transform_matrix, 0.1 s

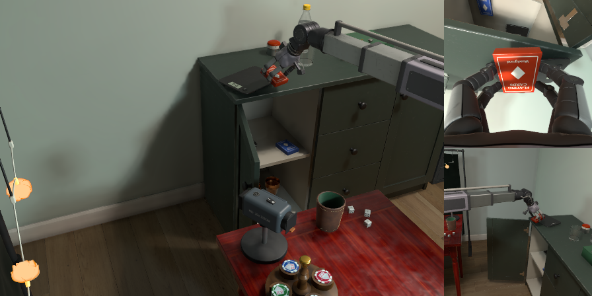R 533 -738 893, 33 -47 -82, 82 57 0, 61, tips 19 -38 146, 18 39 146, -18 39 146, -18 -38 146. Camera 822 876 1638, -4 -83 -56, -100 5 -1
matrix: -0.466 0.823 0.327 0.533 0.672 0.569 -0.474 -0.738 -0.575 -0.001 -0.818 0.893; gripper: 0.061; thumb: 0.019 -0.038 0.146; index: 0.018 0.039 0.146; middle: -0.018 0.039 0.146; ring: -0.018 -0.038 0.146

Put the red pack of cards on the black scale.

matrix: -0.484 0.808 0.336 0.566 0.665 0.589 -0.458 -0.781 -0.568 0.002 -0.823 0.892; gripper: 0.046; thumb: 0.019 -0.026 0.144; index: 0.018 0.021 0.143; middle: -0.018 0.021 0.143; ring: -0.018 -0.021 0.143
